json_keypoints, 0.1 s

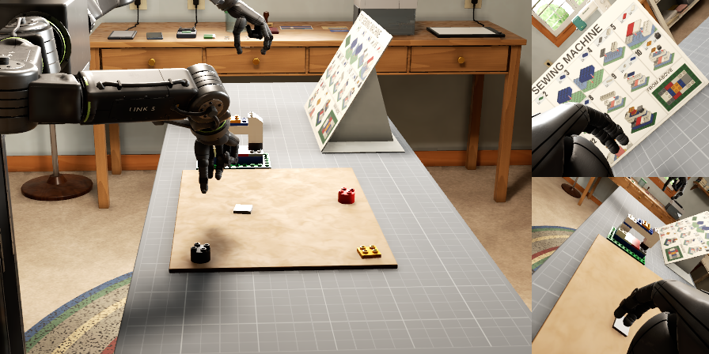R 380 -315 99, -3 2 -100, 25 97 1, 54, tips 13 6 105, 20 73 105, 5 73 105, -9 34 55, -18 33 50. L 483 339 203, 0 0 -100, -100 1 0, 44, tips 13 -11 104, 20 -67 105, 5 -67 105, -9 -34 55, -18 -32 50. Base. Camera 392 -1668 565, 6 94 -32, 100 -6 0
{"right": {"points": [384.0, -317.3, 218.4, 370.8, -350.7, 98.1, 389.4, -278.7, 99.0], "thumb": [12.5, 6.1, 104.6], "index": [20.0, 73.0, 105.3], "middle": [5.3, 73.1, 105.2], "ring": [-8.6, 33.5, 55.4], "little": [-17.7, 33.2, 50.0]}, "left": {"points": [482.9, 339.2, 322.8, 451.0, 338.8, 202.8, 514.7, 338.4, 202.8], "thumb": [13.2, -10.9, 104.2], "index": [20.2, -67.1, 105.5], "middle": [5.4, -67.3, 105.1], "ring": [-8.6, -34.1, 55.3], "little": [-17.9, -32.4, 49.6]}, "base": [0.0, 0.0, 0.000]}

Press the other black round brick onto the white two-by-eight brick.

{"right": {"points": [373.0, -387.8, 202.9, 360.0, -422.3, 82.8, 381.8, -350.8, 83.1], "thumb": [12.6, 5.5, 104.6], "index": [20.0, 72.6, 105.4], "middle": [5.3, 73.5, 105.0], "ring": [-8.7, 33.6, 54.9], "little": [-17.8, 33.2, 49.8]}, "left": {"points": [483.0, 339.2, 322.8, 451.0, 338.8, 202.9, 514.8, 338.4, 202.8], "thumb": [13.1, -11.1, 104.2], "index": [20.1, -67.5, 105.5], "middle": [5.4, -67.4, 105.1], "ring": [-8.7, -34.2, 54.9], "little": [-17.6, -32.5, 49.0]}}
